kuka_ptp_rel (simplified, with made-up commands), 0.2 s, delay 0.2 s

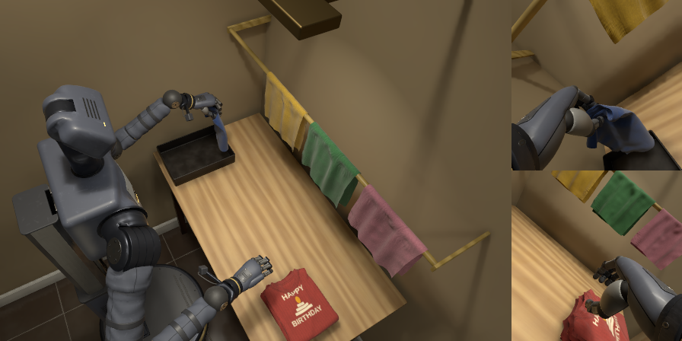R joints -39 37 7 126 24 -18 9, 397 -295 1003, 49 11 -87, 84 19 50, 44, tips 15 17 124, 21 76 125, 4 76 125, -13 76 122, -28 79 110. L joints 6 27 9 111 30 -60 -1, 571 356 1084, 37 -2 -93, -93 4 -37, 0, tips 16 -43 123, 22 -58 126, 4 -58 125, -12 -52 122, -28 -54 109. Torso joints 881. Base. Camera 99 -693 2248, 33 49 -81, 86 -50 4

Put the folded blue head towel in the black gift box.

R: PTP_REL {A1 -0.05, A2 0.02, A3 0.02, A4 0.00, A5 0.01, A6 0.05, A7 0.00}
R: GRIP(44.2)
L: PTP_REL {A1 -0.69, A2 1.27, A3 0.99, A4 -3.03, A5 2.81, A6 2.77, A7 -2.30}
L: GRIP(0.0)
